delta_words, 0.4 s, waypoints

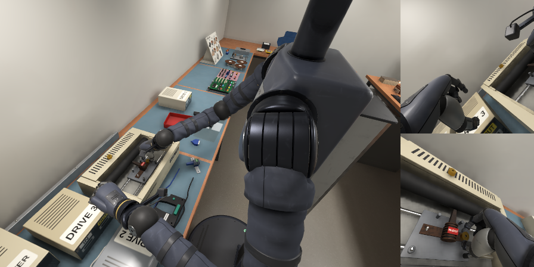R -187 704 621, 0 100 0, -80 0 59, 4, tips 10 34 124, 22 61 126, 7 44 70, -10 41 63, -21 41 57. L -254 584 339, -51 82 25, 64 56 -52, 40, tips 15 -9 124, 15 -84 126, 6 -44 74, -10 -40 66, -22 -39 60. Base. Camera 764, 6 63 77, 100 -10 0

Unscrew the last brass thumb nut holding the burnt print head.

R down 1 tipaway 0 close 4t493503500i506496500m500500499r500500498l500500500 L right 0 open 1t500501500i500500500m500500500r500500500l500500500 B500500499
